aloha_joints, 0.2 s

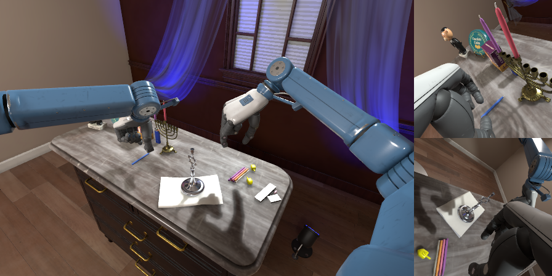R joints 56 60 -45 83 107 -87 -83, 732 -452 143, 18 2 -98, -11 99 0, 37, tips 21 26 177, 22 107 178, 9 62 106, -14 57 94, -30 55 85. L joints 83 3 -93 73 49 -92 104, 838 -110 81, -1 -3 -100, -84 -54 2, 17, tips 24 -38 155, 25 -91 157, 9 -62 105, -14 -57 93, -30 -56 84. Torso joints 397. Camera 129 -208 567, 82 -19 -54, -20 -98 3
[1.449, 0.055, -1.622, 1.268, 0.856, -1.600, 1.815, 0.13, 0.024, -0.038, 0.155, 0.025, -0.091, 0.157, 0.009, -0.062, 0.105, -0.014, -0.057, 0.093, -0.030, -0.056, 0.084, 0.977, 1.046, -0.777, 1.445, 1.861, -1.519, -1.446, 0.27, 0.021, 0.026, 0.177, 0.022, 0.107, 0.178, 0.009, 0.062, 0.106, -0.014, 0.057, 0.094, -0.030, 0.055, 0.085, 0.397]

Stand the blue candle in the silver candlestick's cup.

[1.426, 0.016, -1.627, 1.165, 0.845, -1.643, 1.872, 0.09, 0.024, -0.041, 0.155, 0.025, -0.087, 0.157, 0.009, -0.062, 0.105, -0.014, -0.057, 0.093, -0.030, -0.056, 0.084, 0.977, 1.046, -0.777, 1.445, 1.861, -1.520, -1.446, 0.27, 0.022, 0.026, 0.177, 0.021, 0.107, 0.178, 0.009, 0.062, 0.106, -0.014, 0.057, 0.094, -0.030, 0.055, 0.085, 0.397]
